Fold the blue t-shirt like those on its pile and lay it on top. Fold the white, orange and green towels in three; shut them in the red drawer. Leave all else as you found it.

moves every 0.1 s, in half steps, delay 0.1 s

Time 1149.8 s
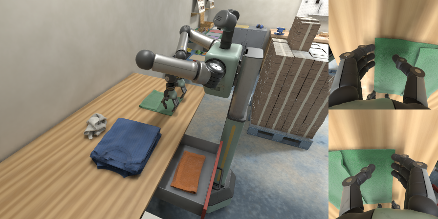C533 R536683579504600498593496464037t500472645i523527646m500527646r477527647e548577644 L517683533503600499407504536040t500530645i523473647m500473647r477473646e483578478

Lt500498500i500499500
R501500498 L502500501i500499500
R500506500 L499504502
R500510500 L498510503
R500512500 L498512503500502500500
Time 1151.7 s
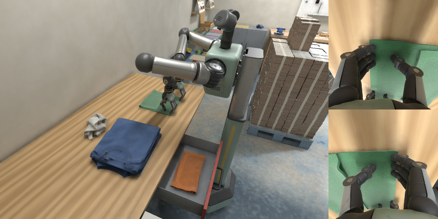C533 R534689579503600499592497462033t500475644i523526646m500525646r477525646e547582643 L514688535503600498408504538031t500525644i523475647m500476647r477475646e482582479

R499502502i500494499m500494499r500494499 L497500500t500490497i500506499m500506499r500506499e500496497
R497502500t500507498i500495499m500495499r500494499 L497500500i500505500m500504500r500504500e500494497
R496500502t500506498i500495499m500495499r500495499 L498498503t500496499i500504500m500504500r500504500
R498500503t500505499i500496500m500496500r500496500 L498498503t500496500i500504500m500504500r500504500
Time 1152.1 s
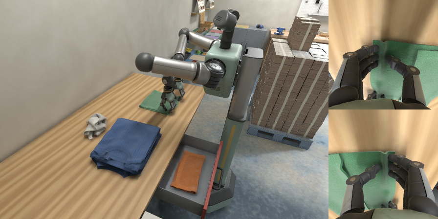C533 R533689580503600499592496462015t500485642i523519645m500518645r477518645e547582643 L513689535504600498408504538012t500513641i523482645m500483645r477482645e482582479

R498500503i500496500m500496500r500496500 L496500502t500496500r500504500
R496500502t500503500i500497500m500497500 L497500500i500503500m500503500
R496500502500500500500t500503500i500497500m500497500r500496500 L497500500t500496500i500504500m500504500r500504500
R496500502t500503500i500497500m500497500 L496498502
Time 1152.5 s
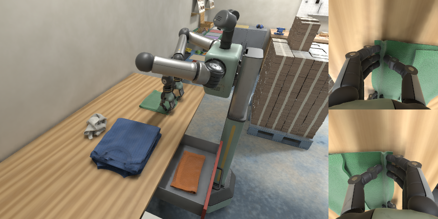C533 R532689580503600499592496462006t500490641i523515645m500514645r477514645e547582643 L512689536504600498408504538005t500509641i523486645m500486645r477486645e482582480

R498500503t500503500i500497500m500496500r500497500 L496500502t500496499i500504499m500504499r500504499
R498500503t500503499i500497499r500497499 L498500503t500496499m500505499
Rt500504499i500497499m500496499r500497499 Lt500495499i500503500r500503500
Ri500497500m500495499 Li500502500
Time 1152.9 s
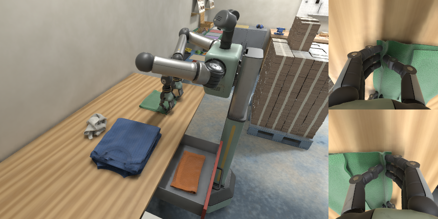C533 R531689580504600498592496462003t500492641i523512645m500513645r477511645e547582644 L511689536504600498408504538003t500508641i523490644m500487645r477489644e482582479

Rr500498500 Lt500495498i500502500m500506498r500503500
Rt500504499r500498500 Li500503499m500507498
Rt500505499i500497500r500498500 L501500498t500494497r500503499
Ri500497499m500494498
Rr500497499 Lt500494498
Rt500506498i500497499m500493498 Li500501500
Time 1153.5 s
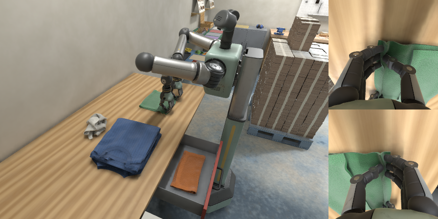C533 R531689581504600498592496462003t500492642i523510645m500513646r477509645e547582644 L511689536504600498408504538002t500507642i523493644m500487646r477491645e482582479

hold
Rr500497500 Lm500508498r500503499
Lt500494497i500502500
Rm500492498
Ri500497499 Lt500493497
Rt500507497r500497499 Lr500503499
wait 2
R495488503i500497499 L495488503
R487472507500500497500 L488472506500500497500
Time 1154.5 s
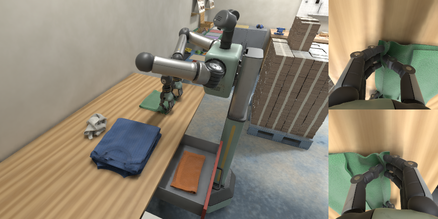C533 R531689581504600498592496462003t500492642i523508645m500513647r477507645e547582644 L511688536504600498408504538002t500507643i523494645m500487647r477492645e482582479

R481464508497500495500 L485464509498500493500
R480462509496500492500m500491497 L483466509496500492500
R478464511496498489500 L480468509495498491500m500509497r500503500
R476466511496498489500 L477470510495498491500
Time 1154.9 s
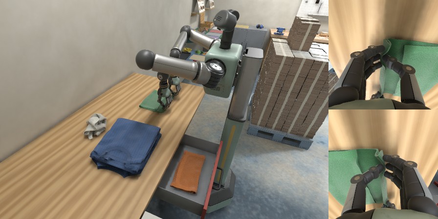C533 R526681583508600496592491463003t500492642i523508645m500513647r477507645e549578645 L507681538509600496408509538002t500507643i523494644m500487647r477492645e483578477

R472470513496500489500 L476472511496500489500t500493497i500501500
R468474515495500491500 L474476513496500489500r500503499
R468478515495500491500e497486490 L473480512495498491500
R466482517496500492500 L470484512496498492500m500510497
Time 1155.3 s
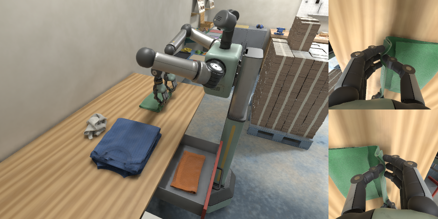C533 R520675586516598492591482464003t500493642i523508645m500513647r477507645e550575645 L501676540517598493409518537002t500507643i523495645m500487647r477493645e483575478

R465486518496498492500 L469490513496498492500t500492497
R462494518496498489500 L466494514495498491500e501494531
R462502518497500490500 L467500512495500491500i500501500
R462506518496500492500 L468504515496500492500i500502499r500504498
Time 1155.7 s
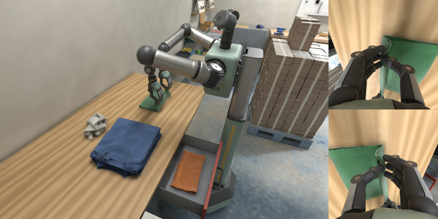C533 R511673590524597490590474465003t500493642i523508645m500513647r477507645e548573642 L494674543524596490410526535002t500506643i523495645m500487647r477493645e483574482

R462508518496498492500 L469510513496498492500t500492496m500511496
R465512518496498492500 L469512513495498493500
R468518515498500493500 L470516512497500495500i500501500
R469524516497500495500 L473520512497500495500
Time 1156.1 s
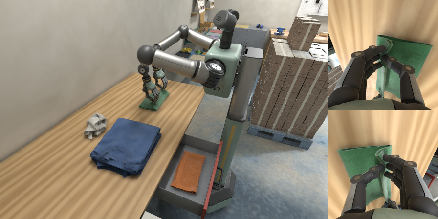C533 R503675594530594487588467467003t500493642i523508645m500513647r477507645e543575636 L486676546530594487412533533002t500506643i523496644m500487648r477493645e483576489

R473526514498500496500 L474524510497498495500
R476528511498500496500 L476524511498498496500
R484520508r500497499 L487516507
L496504502500500500500
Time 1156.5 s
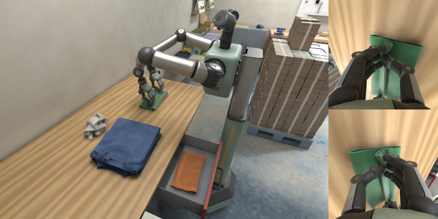C533 R496681596534593485587463468003t500493642i523508645m500513647r477507645e538580629 L481681549534593486413537532002t500506643i523496644m500487648r477493645e483580497

hold
R506498499500500500500 L504498498
R504498501
hold
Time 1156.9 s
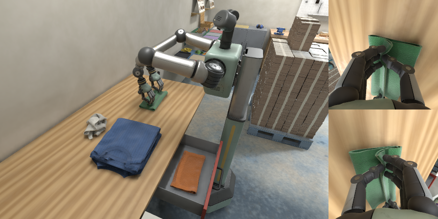C533 R496682596534593485587463468003t500493642i523508645m500513647r477507645e538581628 L481682549534593485413537532002t500506643i523496644m500487648r477493645e483580498

R504498501502500507500m500491497 L503498500502500507500t500494497i500499500m500510497r500502499
R506498499506500515500t500506498r500498499 L507496498506500515500t500501500i500496501m500506498r500499500
R508494499508498519500t500504499i500499500m500493498r500499500 L508494496508500519500t500506502i500492502m500502499r500495501
R510494497509500520500t500499501i500502501m500496499r500502501 L507494498509500520500i500494502m500503499r500497501
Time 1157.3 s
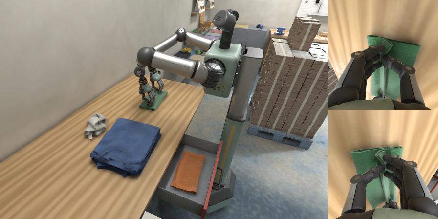C533 R496682597528595488590470467003t500493642i523508645m500513647r477507645e539580631 L481682549527595488410530533003t500507643i523494645m500487648r477492645e483579495

R507496498509500520500t500493502i500506502m500500499r500506501 L507494498509500520500t500509502i500493502m500499499r500494502
R506496499508500519500t500494502i500503501m500498499r500504501 L507496501509500517500t500506501i500498501m500501499r500498501
R504496498508500519500t500491502i500506501m500502499r500507501 L507496501509500517500t500507500i500496500m500497499r500496500
R507496498508500519500t500496501i500501500m500501500r500502500 L507496498508500519500t500501500i500499500m500499500r500499500
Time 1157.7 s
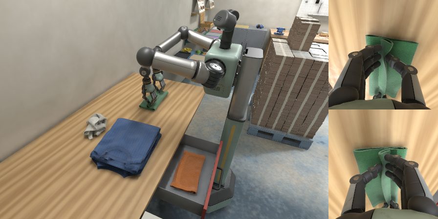C533 R497681596513599495593486466007t500488644i523512646m500512647r477511646e544578638 L481681549513599495407514534009t500515645i523488647m500488646r477487647e483578487

R507494498506500515500t500495500i500504500m500504500r500504500 L507496498506500515500t500503500i500496500m500496501r500496500
R506494499504500511500t500499500i500501500m500501500r500501500 L504496498505500509500t500501500i500498500m500498500r500498500
R504496498502500507500t500496500i500504500m500504500r500504500 L503496500502500507500t500504500i500495500m500495500r500495500
R504496498502500504500t500499500i500501500m500501500r500501500 L504494498501500506500t500501500i500499500m500499500r500499500
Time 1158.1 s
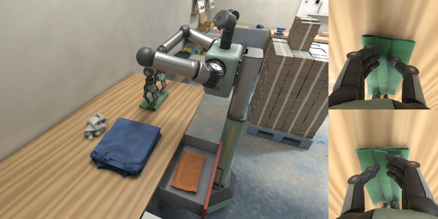C533 R498680596503600499594497465014t500483645i523515646m500515647r477515647e547576641 L482680548503600499406503535015t500517645i523485647m500485647r477485647e483576483

R504496501503500505500t500496500i500504500m500504500r500504500 L506494499502500507500t500503500i500496500m500496500r500497500
R506496499502500507500t500499500i500501500m500501500r500501500 L506496499503500505500t500501500i500499500m500499500r500499500
R506494499502500507500t500496500i500504500m500504500r500504500 L506496499503500505500t500504500i500495500m500496500r500496500e503492500
R506494499503500505500t500499500i500501500m500501500r500501500e503492500 L504494498502500507500t500501500i500499500m500499500r500499500e502490501
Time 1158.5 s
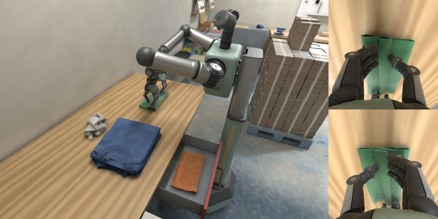C533 R498680596498600500594502465019t500481645i523518646m500518647r477517647e548575642 L482680548499600501406499535020t500520645i523482647m500482647r477482647e483576482

R506496499503500505500t500496500i500504500m500504500r500504500e501492498 L504494498502500507500t500504500i500496500m500496500r500496500
R504498498502498507500t500499500i500501500m500501500r500501500e503496502 L507498498502500507500t500501500i500499500m500499500r500499500
R504498498502500507500t500496500i500504500m500504500r500504500 L507498498502500507500t500504500i500496500m500496500r500496500
R507496498502500507500t500499500i500501500m500501500r500501500 L506496499502500507500t500501500i500499500m500499500r500499500
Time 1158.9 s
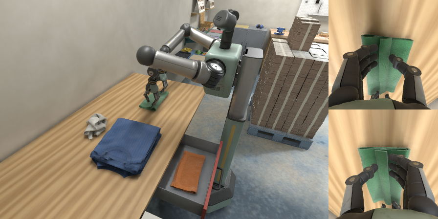C533 R499679596494600503594507466024t500478645i523520647m500520647r477520647e549574642 L483679548493600503406493535026t500522645i523479647m500479647r477479647e483574481

R507496498502500507500t500496500i500504500m500504500r500504500 L506498499502500507500t500504500i500496500m500496500r500496500
R506498499502500507500t500499500i500501500m500501500r500501500 L507498498502500507500t500501500i500499500m500499500r500499500
R506498499502500507500t500496500i500504500m500504500r500504500 L505498497502500507500t500504500i500497500m500496500r500496500
R506498499504500508500t500499500i500501500m500501500r500501500 L504498498502500507500t500501500i500500499m500499500r500499500
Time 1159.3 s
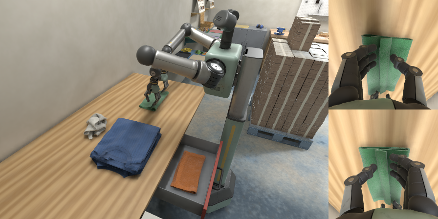C533 R499679596489599504593512466030t500476645i523523647m500523647r477523647e549573643 L484679548488599504407488534031t500525645i523476647m500476647r477476647e484574481

R504500498506500515500t500496500i500504500m500504500r500504500 L502500494506500515500t500504500i500497500m500496500r500497500
R504506498508500525500t500499500i500501500m500501500r500501500 L502504488508500525500t500501500i500499500m500499500r500500499
R500508500507500523500t500496500i500504500m500504500r500504500 L496508492510500523500t500504500i500496500m500497500r500497500
R492510504506500515500t500493500i500506500m500506500r500506500 L492510501506500515500t500506500i500493500m500494500r500494500
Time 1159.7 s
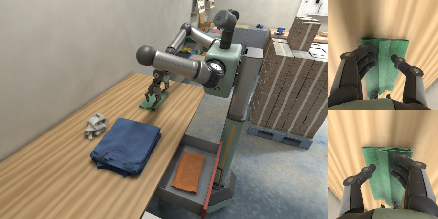C533 R500680596475596509590526466035t500473645i523526647m500526647r477526647e550573644 L483680547475597509409474533036t500528645i523474647m500474647r477474646e484574479

R482510506504500508500t500490500i500509500m500509500r500509500 L484510508502500507500t500509500i500490500m500491500r500490500
R476508511t500490500i500509500m500509500r500509500 L476508511t500509500i500491500m500491500r500491500
R472502513 L473504512
R474500513 L474500513
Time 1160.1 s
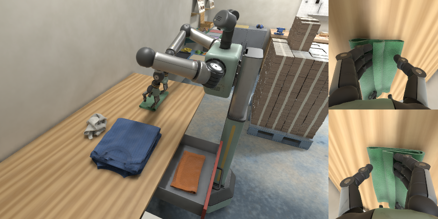C533 R495682598470595511589532467053t500464645i523535647m500535647r477535647e549575643 L478682548471595511411469533053t500536645i523465647m500465647r477465647e483576480

R476498511 L474498513r500498500
R476498511e497500495 L473498512e501498508
R473500512 L473498512
R473500512 L474498513
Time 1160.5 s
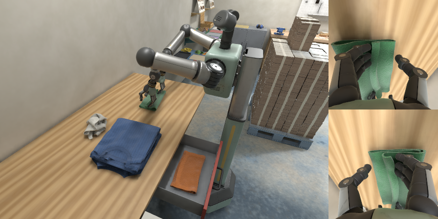C533 R489682600470595511589532467057t500462645i523537647m500537647r477537647e549575643 L472682551471595511411469533057t500538645i523464646m500463647r477463647e483576481

R473498512 L473498514502500501500
R473498512 L474498513
R474498510 L474498513
R476498511 L473498512
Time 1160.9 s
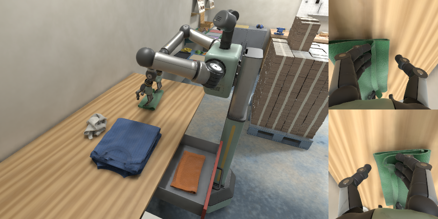C533 R482682603470595511589532467058t500462645i523537647m500537647r477537647e548576642 L466682554471595511411469533057t500538645i523463646m500463647r477463647e483577482

R478492511 L477492510
R480484509 L481484511
R488484506 L489486507
hold
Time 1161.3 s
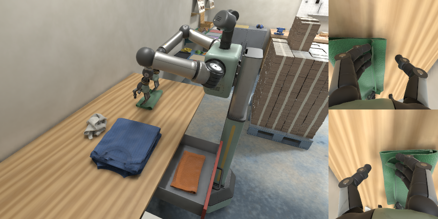C533 R477680605470595511589532467058t500462645i523537647m500537647r477537647e547576641 L461680556471595511411469533057t500538645i523463646m500463647r477463647e483577483

hold
hold
hold
R496498502 L497496500
R492496504 L492494504
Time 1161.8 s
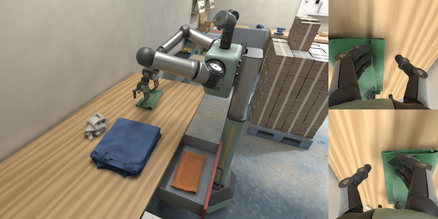C533 R477680605470595511589532467058t500462645i523537647m500537647r477537647e547576641 L460680556471595511411469533057t500538645i523463646m500463647r477463647e483576483

R491496505 L491496505
R492498504 L491498505
R492504504 L491502505
R492506504 L492506504
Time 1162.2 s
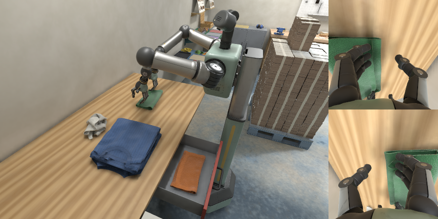C533 R474679606470595511589532467058t500462645i523537647m500537647r477537647e547576641 L458679557471595511411469533057t500538645i523463646m500463647r477463647e483576484

R493508502 L493508502
R495508503 L495510503
R496510505500500500500 L496510502
R499510502 L497508500
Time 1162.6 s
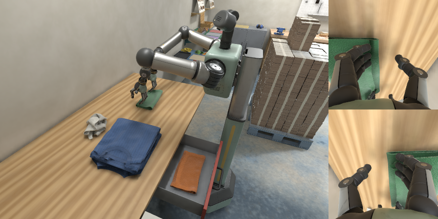C533 R472681607470595511589532467058t500462645i523537647m500537647r477537647e545578640 L456682558471595511411469533057t500538645i523463646m500463647r477463647e482578485

R500506500 L500506500
hold
Rr500501500
R503500500
R503498500 L502496501
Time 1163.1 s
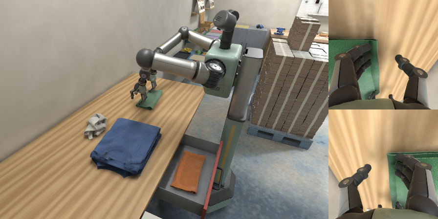C533 R472683607470595511589531467058t500462645i523537647m500537647r477536647e545579640 L455683558471595511411469533057t500538645i523463646m500463647r477463647e482579486

R503484500 L503482500
R506468499t500501500r500500499e504480498 L507468498t500499500i500501500m500501500r500502500
R512464497498506496500t500504500i500498500m500498500r500498500e502478494 L511462493498494496500t500496499i500502500m500502500
R517464495496510492500t500502500r500499500e501482493 L515464491496490492500t500498500i500501500r500501500
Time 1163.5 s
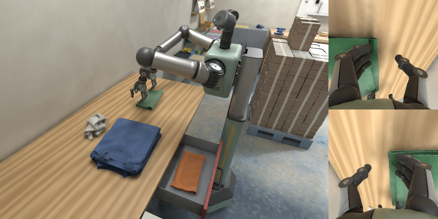C533 R472679607471595511589531466057t500462645i523537647m500537647r477536646e546576640 L456678558471595511411469532057t500538645i523464646m500463647r477464647e483577485

R522470495496510489500t500502500 L520472488496490489500t500498500i500501500r500501500
R527476496496510489500t500506499i500496500m500496500r500496500 L524476486496490489500t500494500i500503500m500503500r500504500
R531482494496510492500t500502500i500498500m500498500r500497500 L528482481497490490500t500499500r500503500
R531486494496510492500t500505499i500497500m500497500 L528486481498490493500t500495499m500503500e504488495
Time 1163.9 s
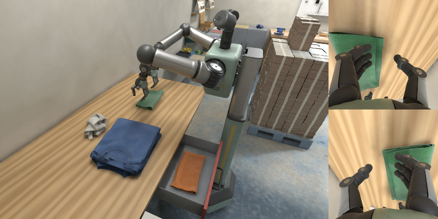C533 R477673606478597510588524459053t500464645i523535647m500535647r477535646e547572640 L460673556477597507407476526052t500535645i523465647m500465647r477465647e484573484

R521490496t500499500i500499500m500499500 L519490489498494496500t500501500i500501500m500501500
hold
L503500500
hold
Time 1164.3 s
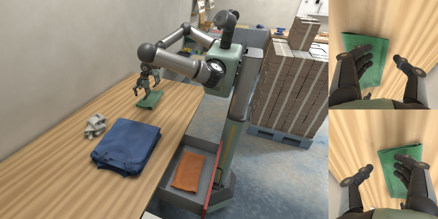C533 R481671605482598509587520455049t500466645i523533647m500533647r477533646e548571640 L464671553480598505405480522049t500533645i523467647m500467647r477467647e484571483

hold
hold
R507500498498512499500 L507498498500486497500
R508500496495526496500 L511500496501472493500t500499500i500501500m500501500r500501500
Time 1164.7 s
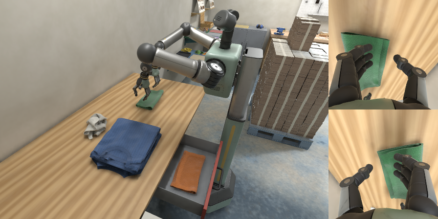C533 R481672606483598509587520454050t500466645i523533647m500533647r477533646e548571640 L464671553481598504404480521049t500534645i523467647m500467647r477467647e484571483

R508502496494530495500t500501500m500499500r500499500 L512502497502468491500
R508504496494528495500i500499500 L512504497502468491500i500502500
R508504496494528495500t500503500i500498500m500498500 L511502496501468493500i500501500r500501500
R509502495492530494500t500501500r500499500 L511502499501468493500i500501500m500501500r500502500
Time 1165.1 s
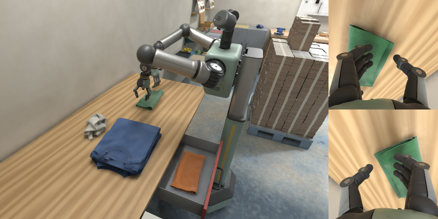C533 R482673605488599508575514435049t500466645i523532647m500532647r477532646e547574640 L466672552486599502401487497048t500533645i523468647m500468647r477468647e484573484

R508502496494530495500t500503500m500498500r500498500 L511504499502468491500i500501500
R508504496494530495500t500501500 L511504499502468491500t500499500m500502500
R508504496495528493500 L510504497501468493500t500497500i500502500r500501500
R508504496495528493500i500499500r500499500e492508494 L510504497501468493500t500498500r500501500e501500511
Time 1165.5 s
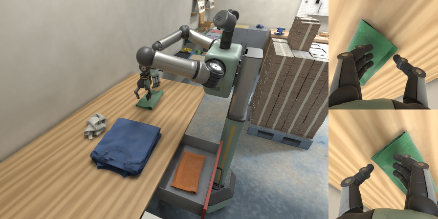C533 R484674604494600505559507419045t500468645i523531647m500530647r477531647e546576640 L468673552492600500404493473046t500533645i523469647m500469647r477469647e483576484

R507506495494528495500e493500492 L508504499502470491500t500497500i500502500m500502500r500502500e503496510
R508506496494530495500e496496492 L509504502502468491500t500499500i500501500m500501500r500501500
R510506497495530496500e497504498 L508506499501468493500t500501500
R507504498497530498500m500499500e497510500 L508506499501468496500t500501500
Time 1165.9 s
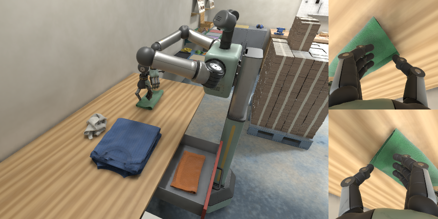C533 R485675603499600501540501408045t500468645i523530647m500530647r477530647e545577639 L470675552499600500413499450043t500531645i523470647m500470647r477470647e483576485

R505506497497530500500t500501500r500499500 L509506502501468498500
R507508495497530500500 L509506502501468498500
R509508495498532499500 L509508502501466498500
R507508495500532500500 L509508502500468500500t500499500e499504504
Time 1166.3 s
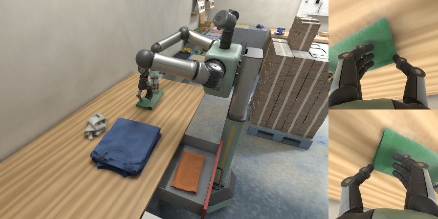C533 R486677602500600499517499401044t500468645i523530647m500530647r477530647e545579640 L471677552501600501429501430044t500532645i523470647m500470647r477470647e482579484

R505508494499530502500i500499500 L509508502502468501500e499504504
R508508493499530502500 L507508503502468501500e498510503
R507510495499530502500 L507510503501466498500e498514503
R505512494498530499500 L507512503501466498500
